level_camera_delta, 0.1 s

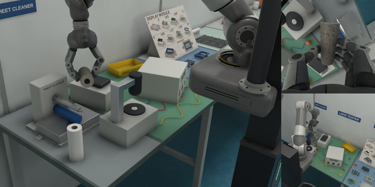R -199 550 1186, 7 99 -15, -97 3 -24, 43, tips 0 -33 175, 30 34 178, 0 33 178, -30 33 178. Base. Camera 769, 2 47 88, 100 -3 0

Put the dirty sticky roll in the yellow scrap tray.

R512502561505525502485t500528490i500483496m500482495r500485496
